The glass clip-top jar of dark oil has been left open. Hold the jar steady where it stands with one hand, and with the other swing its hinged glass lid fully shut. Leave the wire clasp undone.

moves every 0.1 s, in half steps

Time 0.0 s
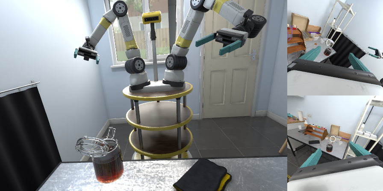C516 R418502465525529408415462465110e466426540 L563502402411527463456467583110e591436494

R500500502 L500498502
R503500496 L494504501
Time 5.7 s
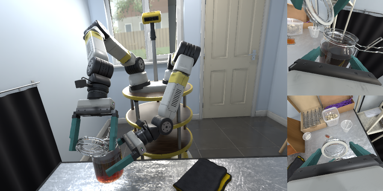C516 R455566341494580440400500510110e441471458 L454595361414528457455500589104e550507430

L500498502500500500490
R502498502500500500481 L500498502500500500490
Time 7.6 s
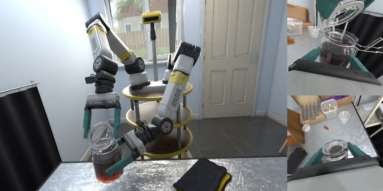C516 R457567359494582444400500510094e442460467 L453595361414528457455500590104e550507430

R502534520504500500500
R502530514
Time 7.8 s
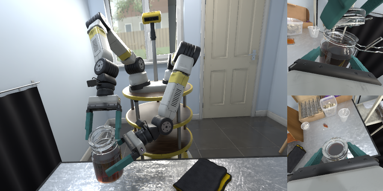C516 R457571361495583444400500509094e443460467 L453595361414528458456499590104e550507430

R501524508 L502498502
R500518504
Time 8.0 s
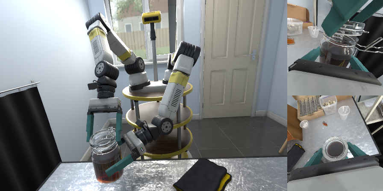C516 R457573361495583445400500509094e443460466 L453595361414528458456500590104e550507430

R500514502502502500500
R500510502
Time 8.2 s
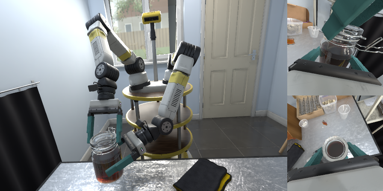C516 R458574362495584445400500509094e443461465 L453595361414528458456500590104e550507430

R500506500
hold
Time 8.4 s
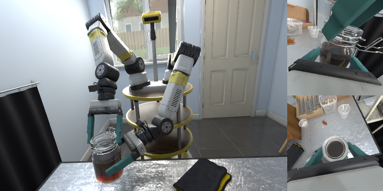C516 R458575362495584445400500509094e443461465 L453595361414528458456500590104e550507430

hold
R500502500500502500516 L502498502500498500510
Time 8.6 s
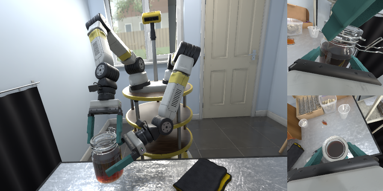C516 R458575362495584445400500509094e443461465 L453595361414528458456500590104e550507430

hold
hold
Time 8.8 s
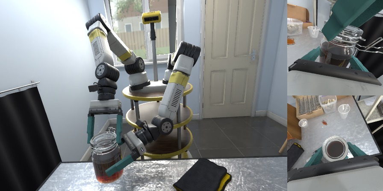C516 R457575362495584446400500509097e443461465 L453595361414528458456500590104e550507430

hold
hold
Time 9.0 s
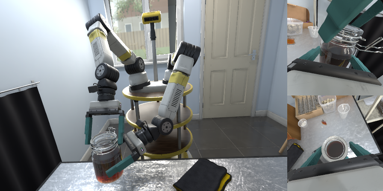C516 R457575362495584446400500510110e443462465 L454595361414528457455500590110e550507430

hold
R502492502 L507496505
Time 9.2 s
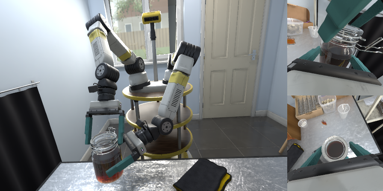C516 R457575362495584446400500510110e443462465 L454595361414528457455500589110e550507430

R503484506 L515496510500500498500
R501470512 L530494517502500496500
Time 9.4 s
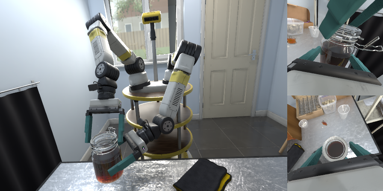C516 R458573362495584446400500510110e443461466 L456595362414529457455500589110e551506430

R502456518 L547490525503500496500
R503442526 L564484533503500494500e531452510
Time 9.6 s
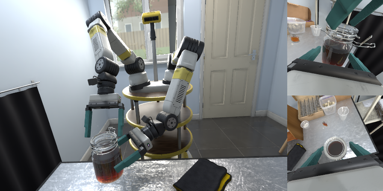C516 R458568364495584445400500510110e443458468 L462594365415531457455500589110e554502431

R504430534 L575478539505502491500
R505422540 L577468541505502489500
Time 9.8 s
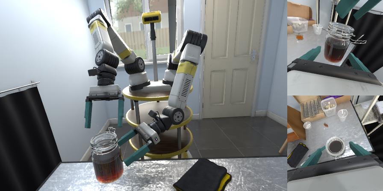C516 R458560368495584445401500510110e442453474 L470591369416535458455500589110e558495432

R505422542 L575460541505500489500
R505430540 L569456538505500489500
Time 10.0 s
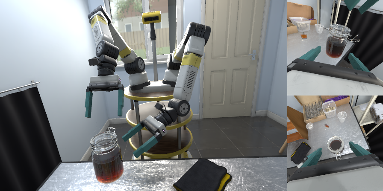C516 R458551372495583445400500510110e443448481 L478586373418539458455500589110e563486435

R504442536 L556454532505502491500
R504456530 L541460521505502493500
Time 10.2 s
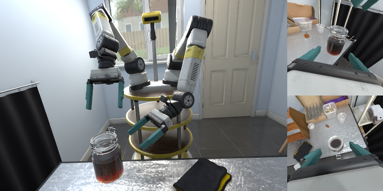C516 R459545376495583445400500510110e443444486 L484581376419542459455500589110e567479439

R502470520 L526470515
R501482512 L513482509502500498500
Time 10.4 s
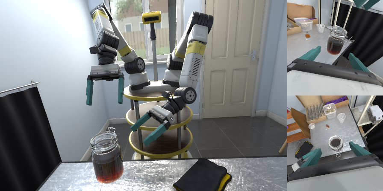C516 R459543378495584445400500510110e443442489 L486579377419543460455500589110e568475441

L504492503500500498500
hold
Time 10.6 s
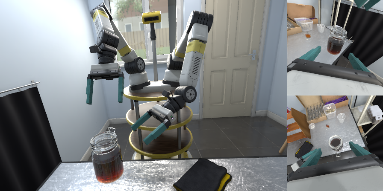C516 R459542378495584446400500510110e443442490 L486578377420544460455500589110e569473442

hold
hold
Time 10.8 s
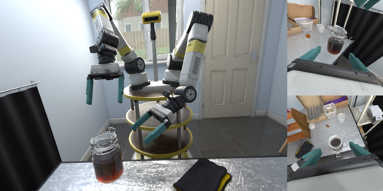C516 R459542378495584446400500510110e443442490 L486579377420544460455500589110e569473442

hold
hold
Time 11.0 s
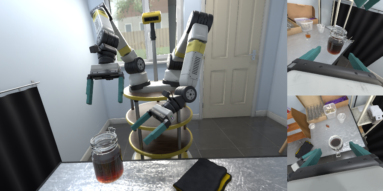C516 R459542378495584446400500510110e443442490 L486578377420544460455500589110e569473442

hold
hold
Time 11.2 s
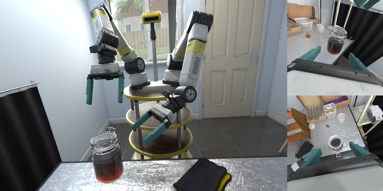C516 R459542378495584446400500510110e443442490 L486578377420544460455500589110e569473442

done
